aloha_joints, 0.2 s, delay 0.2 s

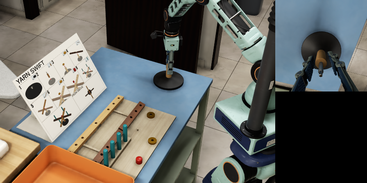R joints -26 48 -25 94 27 44 104, 554 81 85, -1 0 -100, 91 -41 -1, 42. Torso joints 404. Base. Camera -788 954 1191, 70 -36 -62, -46 -89 1
[-0.461, 0.836, -0.433, 1.648, 0.469, 0.770, 1.807, 0.31, 0.404, 0.000, 0.000, 0.000]

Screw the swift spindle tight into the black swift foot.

[-0.312, 0.798, -0.222, 1.649, 0.246, 0.731, 1.067, 0.31, 0.404, 0.000, 0.000, 0.000]
